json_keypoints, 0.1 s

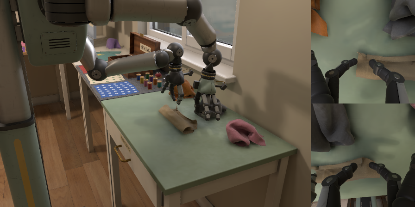R 591 -67 823, -18 1 -98, -8 -100 1, 26, tips 0 -23 145, 23 102 129, 0 21 147, -23 103 129. L 566 103 818, 5 0 -100, 0 -100 0, 26, tips 0 23 145, 23 -103 129, 0 -21 147, -23 -102 129. Base. Camera -33 -996 1327, 38 84 -39, 91 -41 -1
{"right": {"points": [612.2, -68.1, 941.1, 592.5, -44.3, 822.8, 589.0, -90.3, 823.2], "thumb": [0.0, -22.7, 144.9], "index": [23.0, 102.2, 129.3], "middle": [0.0, 21.1, 146.6], "ring": [-23.0, 102.8, 128.9]}, "left": {"points": [560.6, 103.7, 938.4, 566.2, 80.5, 818.5, 566.1, 126.4, 818.5], "thumb": [0.0, 22.6, 144.9], "index": [23.0, -102.9, 128.9], "middle": [0.0, -21.0, 146.6], "ring": [-23.0, -102.1, 129.3]}, "base": [0.0, 0.0, 0.000]}

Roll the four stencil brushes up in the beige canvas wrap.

{"right": {"points": [600.6, -73.6, 961.0, 587.1, -48.9, 842.0, 579.9, -94.9, 842.4], "thumb": [0.0, -23.1, 144.8], "index": [23.0, 101.9, 129.4], "middle": [0.0, 21.2, 146.5], "ring": [-23.0, 102.3, 128.8]}, "left": {"points": [542.5, 117.8, 955.4, 561.5, 94.7, 837.0, 561.4, 141.0, 836.9], "thumb": [0.0, 22.7, 144.8], "index": [23.0, -102.8, 129.0], "middle": [0.0, -21.3, 146.6], "ring": [-23.0, -101.9, 129.4]}}
